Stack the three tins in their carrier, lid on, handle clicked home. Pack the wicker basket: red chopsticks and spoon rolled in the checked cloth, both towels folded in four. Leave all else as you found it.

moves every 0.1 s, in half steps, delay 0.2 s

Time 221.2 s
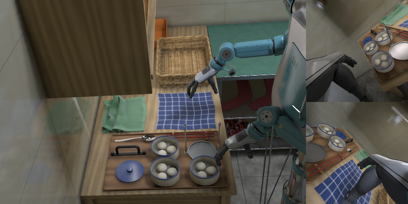C539 R540761589500600500401500487096t515488623i521606624m504606625e632697582 L556754483500600500599500513096t515512623i521394624m504394625e626709428

hold
R499500498
R500500496 L500500496 B500499499
R501500493 L501500493 B500497499
R500500491 L502500490 B501496498
R499500489500498500500 L504500489500498500500 B501495498
R498500483 L503500485 B501494497
R499500480 L504500482 B501493497
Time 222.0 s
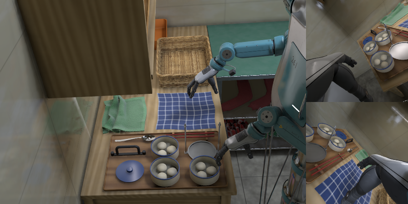C539 R540761589500600500401500488096t515488623i521606624m504606625e632697582 L556754483500600500599500512096t515512623i521394624m504394625e626709428

R500500478500498500500 L505500479500498500500 B501491496
R499500476 L506500477 B501490496
R498502474500498500500 L507500474500498500500 B501489495
R498500471500498500500 L506500472500498500500 B501489495
R498500467 L506502469 B501488494
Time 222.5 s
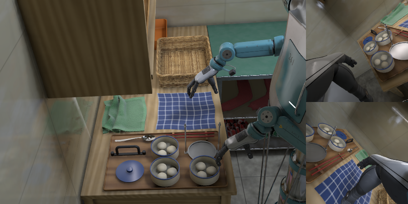C539 R540761589500600500401500487096t515488623i521606624m504606625e633698584 L556754483500600500599500513096t515512623i521394624m504394625e627709428

R497500465500498500500 L507500467500498500500 B502487494
R497500465500496500500 L509500466500496500500 B502486494
R498500462 L508500464 B502485493
R498500460500498500500 L507500464500498500500 B502485493
R498500460500496500500 L511500462500498500500e509494467 B502485493
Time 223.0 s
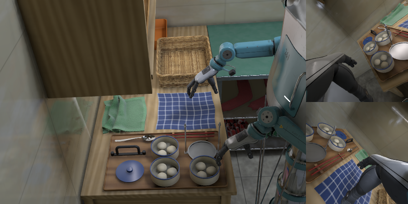C539 R540761589500600501401500487096t515488623i521606624m504606625e634700586 L556754483500600501599500513096t515512623i521394624m504394625e627708428

R497500458 L509500460500496500500e508492466 B502484493
R497500458 L508500458 B502484492
R499500459500496500500 L509500460500496500500 B502484492
R501500458 L509502460 B502483493
R499500456500496500500 L510502459497496499500 B502483493
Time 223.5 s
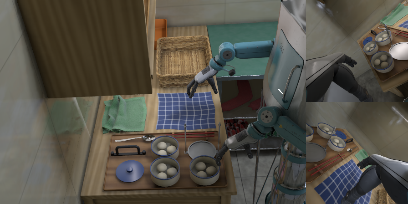C539 R540761589500600501401500488096t515488623i521606624m504606625e634703589 L556754483500600501599500512096t515512623i521394624m504394625e627706428

R497500457 L508500460 B502483492
R496500460498498501500 L509500461500496500500 B502484492
R498500459500496500500 L508500460 B502484493
R498500459500496500500 L510500460500498500500 B502484493
R497500459e497506469 L508500461500498500500 B502485493
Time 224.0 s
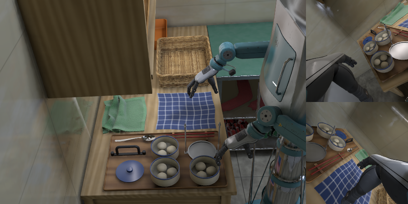C539 R540761590500600500401500488096t515488623i521606624m504606625e635704591 L556754483500600500599500513096t515512623i521394624m504394625e627702428

R497500462500498500500e497506469 L508500464500496500500 B501486493
R497500463500496500500e498504475 L509500466 B501486493
R498500465 L508500466500498500500 B502486494
R499500469 L508500468500498500500e504484471 B502487495
R499500470500498500500 L505500472e502484474 B501488495
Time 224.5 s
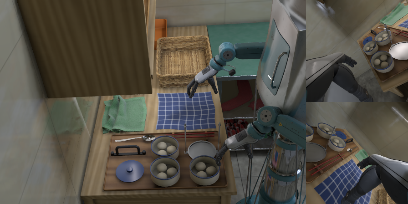C539 R540761590500600500401500487096t515488623i521606624m504606625e635705592 L556754483500600500599500512096t515512623i521394624m504394625e626698428

R499500470 L505500472500498500500e504484478 B501489495
R499500474500498500500 L507500475500496500500 B501490495
R500500478 L505500479 B501492496
R499500481500498500500 L502500482 B501493496
R500500483500498500500 L503500483 B501493497
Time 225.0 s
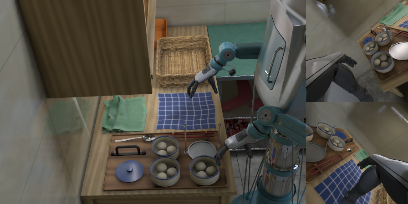C539 R540761590500600500401500488096t515488623i521606624m504606625e635706592 L557754484500600500599500513096t515512623i521394624m504394625e625694428

R500500486 L504500485 B501494498
R500500490 L503500490500498500500 B501496498
R499500491 L503500493 B501497498
L501500494
hold
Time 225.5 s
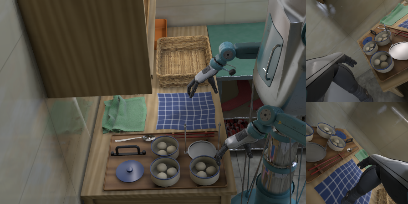C539 R540761590500600500401500488096t515488623i521606624m504606625e635706593 L556754484500600500599500513096t515512623i521394624m504394625e625692429

hold
hold
Lt500502500i500497499m500499500
Lt500509496i500490495m500494497
Lt500516491i500484490m500490493
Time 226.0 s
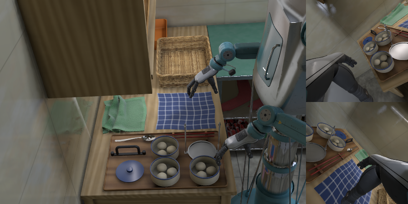C539 R540761590500600500401500488096t515488623i521606624m504606625e635706593 L556754483500600500599500513096t515512623i521394624m504394625e625692428

Lt503520487i500481487m500481487
Lt500516487i500484486m500482486
Lt501510491i500491491
Lt498504496i500496496m500494495
Lt498501498i500498498m500497498
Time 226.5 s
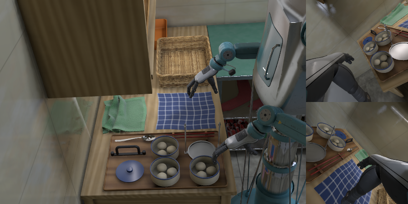C539 R540761590500600500401500488096t515488623i521606624m504606625e635706593 L556754483500600500599500513096t516534609i521373610m504374611e625692428

Lt499500499i500499499
Rt500498500i500503499m500501500
Rt500492496i500510495m500506497
Rt498484491i500518489m500514491
Rt499481487i500519487m500516489
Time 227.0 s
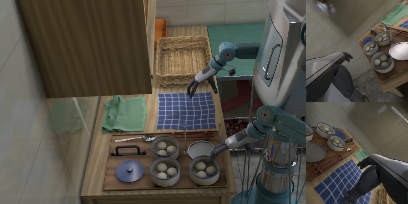C539 R540761590500600500401500488096t515487622i521607624m504607625e635706593 L556754483500600500599500513096t515536606i521370607m504370608e625692429

Rt502483487i500518486m500518486
Rt501490491i500512488
Ri500504494
hold
Rt500501500i500497502m500499501 Lt500499501i500501501m500501501
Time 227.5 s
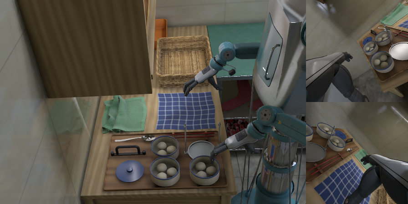C539 R540761590500600500401500488096t515464607i521630607m504629609e635706593 L556754483500600500599500513096t515536606i521370607m504370608e625692429

R493500497500492500500t500501501i500499501m500499500e492502523 L495502504500510500500m500501500
R482498496500484500500t500510507i500493504m500496502e480504554 L489506508500524500500t500490507i500507504m500504502
R476498498500478500500t500502503i500498503m500497503e471502573 L485508513500532500500t500498503i500503503m500503503
R476500495500476500500t500507505i500495503m500497502e466498576 L483508514500532500500t500493505i500505503m500503502
R476498495500476500500t500496497i500502499m500501500e462496564 L482508513500532500500t500504497i500497499m500499500
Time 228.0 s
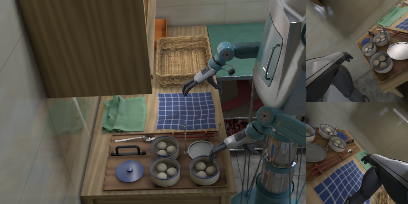C539 R538761589500600500402500480096t515468610i521625610m504628610e631706602 L555755484500600500600500502096t515532610i521374609m504372609e621691426

R476498495500476500500t500498498i500501499m500501500 L485508513500534500500t500498501i500502501m500502501
R476498495500476500500t500497498i500502499m500500501 L484508512500534500500t500488507i499509505m500506503
R476498495499476498500 L482508513502532499500t500501500i500499500m500499500
R476498495497476500500 L483508514502532499500i500497499m500498500
R476498495498476501500 L483508514500534500500i500494497
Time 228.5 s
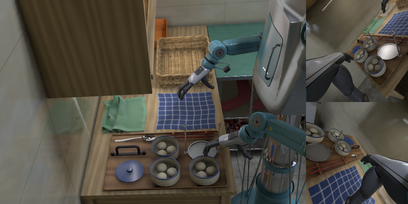C539 R531761588500600501409500459096t515467609i521626610m504627611e621705615 L550757488500600500596500471096t515525614i521380613m504377612e612688422

R476498495500476500500 L485508513500534500500
R476498495500476500500 L485508513500534500500
R476498495500476500500 L483508514500534500500
R476498495500476500500 L482508513502532499500
R476498495500476500500 L482508513502532499500
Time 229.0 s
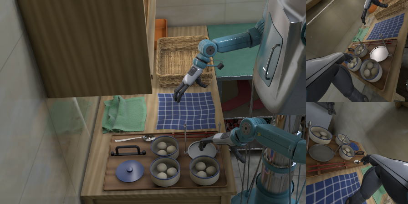C539 R525760586500600500420500440096t515467609i521626610m504626612e610703621 L546759492500600500582500443096t515532610i521374611m504373612e601685420

R476498495498476501500 L485508513500532500500
R476498495498476501500 L485508513500534500500
R476498495500476500500 L483508514500534500500
R476498495500476500500 L483506514502532499500
R476498495499476498500 L484506516502532499500
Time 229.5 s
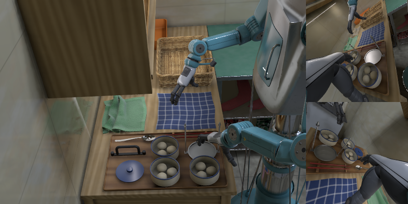C539 R519760585499600500436500423096t515467609i521626610m504626612e599701624 L542762495500600500561500421096t515532610i521374611m504373612e588682421

R476498495499476498500 L483508514500534500500
R475498493500476500500 L485508513500534500500
R475498493500478500500 L485508513500534500500
R476498495500478500500 L484508512500534500500e439474524
R476498495500476500500 L482508513500532500500
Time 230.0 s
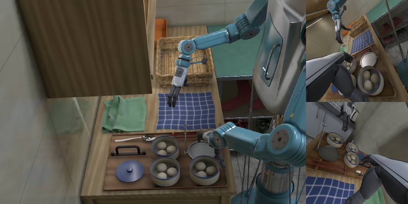C539 R512760583500600500454500411096t515467609i521626610m504626612e587698622 L538764499500600500535500406096t515532610i521374611m504373612e573676425

R476498495500476500500 L482508513500532500500
R476496495500476500500 L486508515499534498500
R478498494500476500500 L484506516500534500500
R484498494500484500500 L488504511502524499500
R492498499500494500500
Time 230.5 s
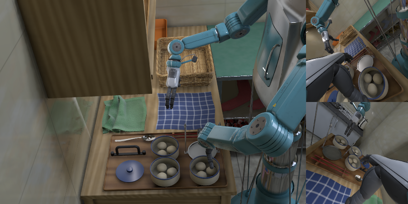C539 R506759582500600500475500403096t515467609i521626610m504626612e575693618 L533766503500600499505499400096t515532610i521374611m504373612e563675433

L500500500500502500500
hold
R501500502500500500500
hold
hold
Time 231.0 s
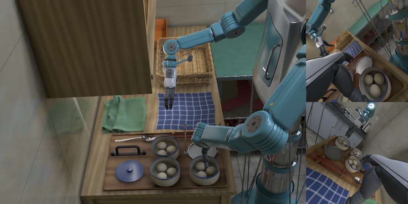C539 R505759581500600500480500402096t515467609i521626610m504626612e573693617 L532766504500600500497500400096t515532610i521374611m504373612e563676434

Re503510500 Le496500495
Re502516503 Le494502492
Re503518508 Le496506491
Re501518509 L498498501e497506490
Re503522510 L500498500e496508488
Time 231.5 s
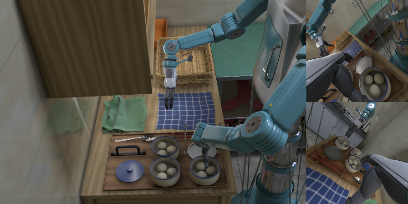C539 R505759582500600500480500402096t515467609i521626610m504626612e574695618 L532766504500600500497500400096t515532610i521374611m504373612e562677433

Re503526510 Le496510488
Re503528510 Le495512486
R499498498e501530512 Le497514485
Re499532513 Le497516485
Re499534513 Le496516484
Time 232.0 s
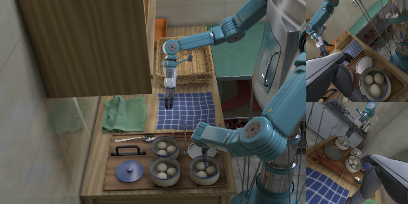C539 R505759582500600500480500402096t515467609i521626610m504626612e575702621 L532766504500600500497500400096t515532610i521374611m504373612e561680430

Re499536513 Le496518484
Re498536514 Le496520484
Re497536512 Le497520485
Re497536512 Le497520485
Re494536512 Le497520485
